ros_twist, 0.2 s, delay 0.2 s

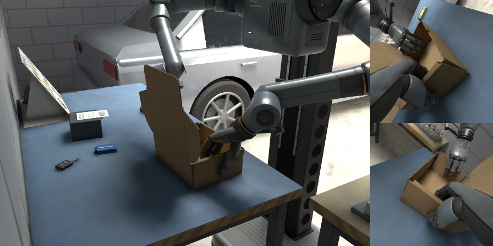R 469 -35 842, -1 -3 -100, 2 100 -3, 3, tips 18 45 121, 25 65 123, 6 65 124, -14 65 120. L 480 206 845, 37 5 -93, -8 100 2, 18, tips 17 -34 122, 25 -68 124, 6 -69 124, -15 -69 121. Base. Camera 975 832 1306, -49 -79 -38, -85 53 -1

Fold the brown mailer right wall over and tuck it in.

right_twist: {linear: {x: 0.000, y: 0.000, z: 0.000}, angular: {x: 0.00, y: 0.00, z: 0.00}}
right_gripper: {position: 0.000}
right_thumb: {thumb_x: 0.000, thumb_y: 0.000, thumb_z: 0.000}
right_index: {index_x: 0.000, index_y: 0.000, index_z: 0.000}
right_middle: {middle_x: 0.000, middle_y: 0.000, middle_z: 0.000}
right_ring: {ring_x: 0.000, ring_y: 0.000, ring_z: 0.000}
left_twist: {linear: {x: 0.031, y: 0.004, z: 0.010}, angular: {x: -0.08, y: -0.60, z: -0.07}}
left_gripper: {position: 0.000}
left_thumb: {thumb_x: 0.000, thumb_y: 0.000, thumb_z: 0.000}
left_index: {index_x: 0.000, index_y: 0.000, index_z: 0.000}
left_middle: {middle_x: 0.000, middle_y: 0.000, middle_z: 0.000}
left_ring: {ring_x: 0.001, ring_y: 0.006, ring_z: 0.001}
cmd_vel: {linear: {x: 0.000, y: 0.000}, angular: {z: 0.00}}
